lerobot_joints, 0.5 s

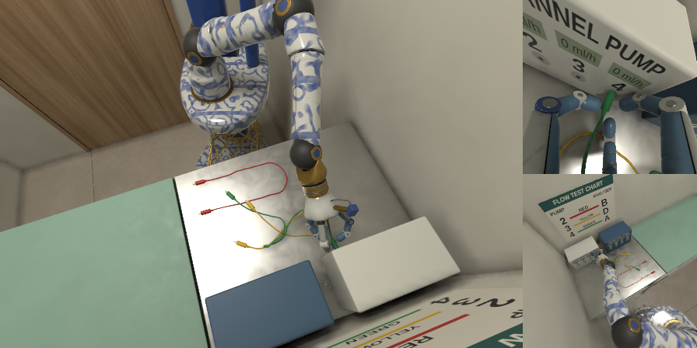R joints -74 57 -58 94 108 23 27, 642 371 49, 70 30 -65, 34 -94 -6, 29, tips 0 -23 132, 19 12 132, -20 11 133. Torso joints 503. Base. Camera 761 218 731, -43 -4 -90, 0 100 -4
{"j1.pos": -73.9, "j2.pos": 57.3, "j3.pos": -58.1, "j4.pos": 94.0, "j5.pos": 108.1, "j6.pos": 22.7, "j7.pos": 27.1, "grip.pos": 21, "thumb_x.pos": 0.0, "thumb_y.pos": -22.7, "thumb_z.pos": 132.5, "index_x.pos": 19.1, "index_y.pos": 11.5, "index_z.pos": 132.3, "middle_x.pos": -20.3, "middle_y.pos": 11.3, "middle_z.pos": 132.9, "t1.pos": 503.4, "forward.pos": 0.0, "left.pos": 0.0, "turn_left.pos": 0.0}

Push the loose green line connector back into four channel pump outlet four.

{"j1.pos": -60.3, "j2.pos": 45.8, "j3.pos": -34.8, "j4.pos": 93.8, "j5.pos": 110.3, "j6.pos": 7.7, "j7.pos": 9.7, "grip.pos": 21, "thumb_x.pos": 0.0, "thumb_y.pos": -22.7, "thumb_z.pos": 132.5, "index_x.pos": 21.1, "index_y.pos": 11.5, "index_z.pos": 132.3, "middle_x.pos": -20.1, "middle_y.pos": 11.1, "middle_z.pos": 132.9, "t1.pos": 503.1, "forward.pos": 0.0, "left.pos": 0.0, "turn_left.pos": 0.0}
